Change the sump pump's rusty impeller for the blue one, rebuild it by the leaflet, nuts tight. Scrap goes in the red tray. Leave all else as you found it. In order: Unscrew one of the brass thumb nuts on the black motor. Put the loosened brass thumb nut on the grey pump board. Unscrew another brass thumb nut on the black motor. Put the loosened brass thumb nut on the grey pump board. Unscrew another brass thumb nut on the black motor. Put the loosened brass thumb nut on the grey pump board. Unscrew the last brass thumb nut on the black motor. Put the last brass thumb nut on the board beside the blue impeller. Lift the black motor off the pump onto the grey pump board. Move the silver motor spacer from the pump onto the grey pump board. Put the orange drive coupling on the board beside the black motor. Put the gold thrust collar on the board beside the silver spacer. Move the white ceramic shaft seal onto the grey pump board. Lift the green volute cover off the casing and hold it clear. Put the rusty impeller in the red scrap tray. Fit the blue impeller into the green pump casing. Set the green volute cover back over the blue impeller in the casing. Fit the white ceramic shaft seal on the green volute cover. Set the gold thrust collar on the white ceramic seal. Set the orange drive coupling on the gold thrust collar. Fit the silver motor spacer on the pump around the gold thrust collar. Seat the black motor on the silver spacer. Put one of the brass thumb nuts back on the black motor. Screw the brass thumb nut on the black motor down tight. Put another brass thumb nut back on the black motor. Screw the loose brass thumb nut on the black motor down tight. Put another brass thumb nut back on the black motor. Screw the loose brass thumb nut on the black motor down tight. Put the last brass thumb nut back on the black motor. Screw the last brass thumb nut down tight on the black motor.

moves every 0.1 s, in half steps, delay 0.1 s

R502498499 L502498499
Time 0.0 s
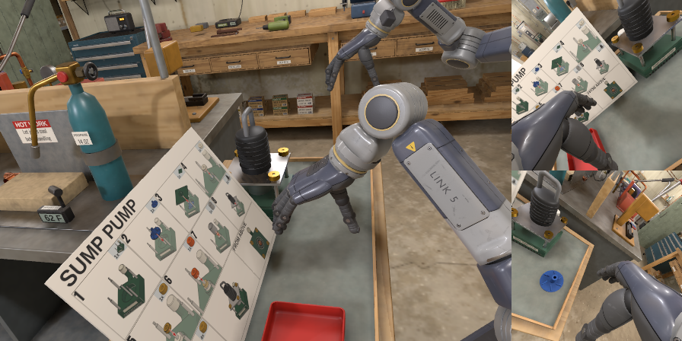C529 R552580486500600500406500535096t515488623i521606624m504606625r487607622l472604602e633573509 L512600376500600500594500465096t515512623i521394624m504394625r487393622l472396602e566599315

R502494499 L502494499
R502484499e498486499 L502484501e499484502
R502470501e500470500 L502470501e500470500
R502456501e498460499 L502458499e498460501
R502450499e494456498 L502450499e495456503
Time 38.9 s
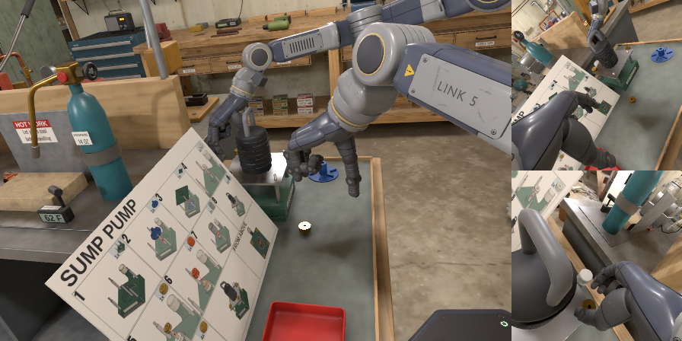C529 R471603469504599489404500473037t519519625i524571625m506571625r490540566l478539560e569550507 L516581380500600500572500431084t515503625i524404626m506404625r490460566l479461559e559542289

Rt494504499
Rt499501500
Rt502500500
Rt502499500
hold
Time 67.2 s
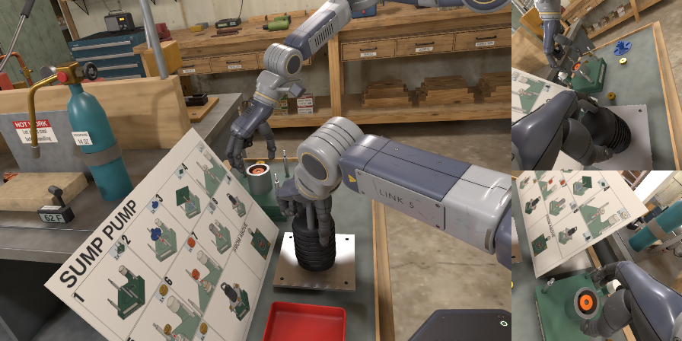C529 R485604446500600500410500456068t515505624i524588625m506588625r490540566l479539560e564524507 L510609385500600501534501406063t515492625i524413626m506414625r490457556l478458551e561561296

hold
hold
hold
R504522499t500505500i500496500m500496500 L502502501
R504544499t501513500i500495500m500494499r500500499l500500499 L502514501
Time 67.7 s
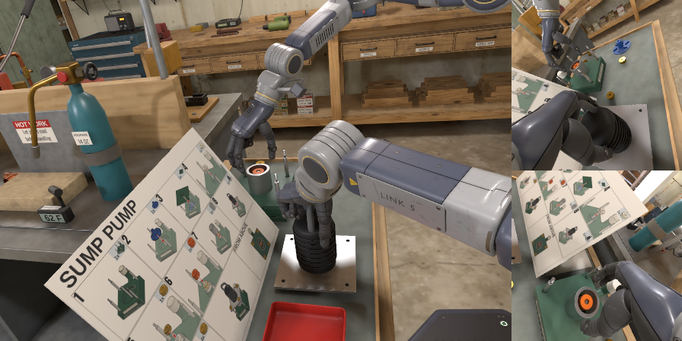C529 R485604447500600500410500456068t515505624i524588625m506588625r490540566l479539560e564524507 L510610385500600501534500406063t515492625i524413626m506414625r490457556l478458551e561562296

R504546499500498500500t500503500i500497500m500497500r499500500l500501500 L504514501
R506532500t501511500i500494500m500494500r500500499l500500499 L504514501t503460491i498520498m500521495
R506516500t501524496i499487499m500488498r500500497l500500498 L504506499t501486499i499507500m500507499
R504506499t503541488i498478497m500480495 L503498497t500501500i500499500m500499500
Rt504545483i498476495m500477493r500500497l501500497 Lt500502500i500498500m500498500
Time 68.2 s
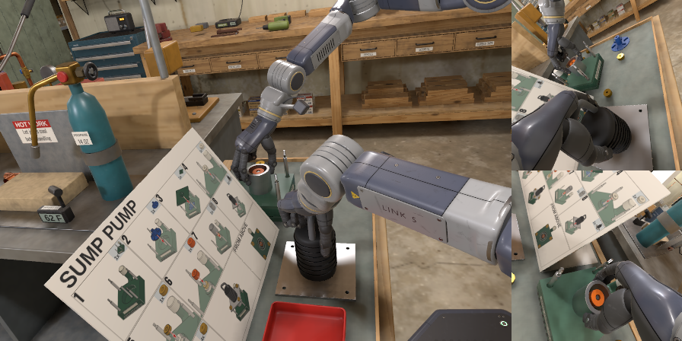C529 R485613446500600500411500455049t515516624i524581625m506581625r490540564l479539558e563531506 L510615385500600501534501406065t515493625i524412626m506413626r490457556l478458551e562564297

Rt505546482i498473494m500474492r500500497 Lt500503500i500497500m500498500
Rt505546482r500500497l501501498 L502500499t500503499i500497500m500497500
Rr500500497l500501498 Lt500512499i500489500m500489500r500502503l500501504
Rr500500497l500500498 Lt500510499m500488500r500502506l500501503
Rr500501497l500500498 Lt500505500i499492500m500494500r500500505l501502506
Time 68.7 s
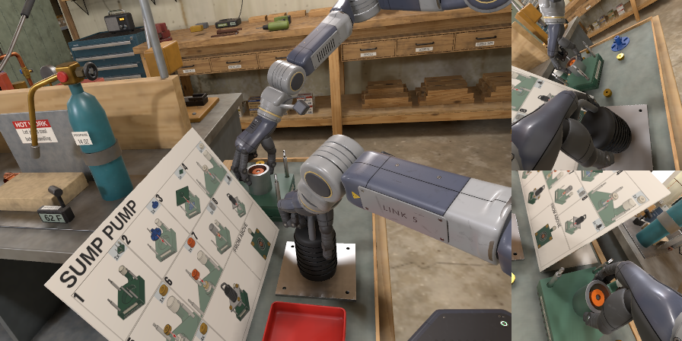C529 R485613446500600500410500455048t515517624i525580625m506580625r490540559l479540554e563531506 L510615385500600501534501406085t515502624i524402626m506404626r490458558l478459553e562564297

Li499496499m500502499r500500502
L502494501t500498500r500500502l500500503
R502498501r499501499l500501499 L502468499t500498500i500498499m500503500r500500502l500500502e489478495
R504496501 L502438499r500500502
R502492501 L502414499i501498499r500500502
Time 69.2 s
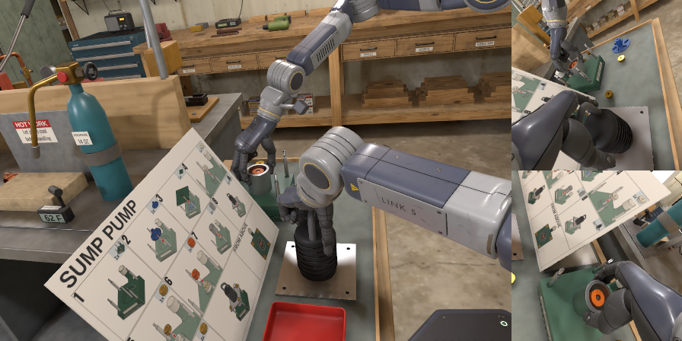C529 R485613446500600500411501455048t515517624i525580625m506580625r490541557l478541552e563531506 L510608385500600500534500406086t515503624i523399626m506404625r490459563l478461559e561560296

R502486501t506546481r500502499l500501499 L500402506t500494500i501500499m500504500r500501503l501500501
R502472501 L491412531500496500500t500486500i500508499m500512500r500501502e452450515
R502456501e501474504 L480438557498490499500t500486500i500506499m500512500
R502438499e503464503 L469474581500488500500t500487500i500505498m500512500
R503428503e509462507 L463506595500488500500t500490500i500508499m500511500
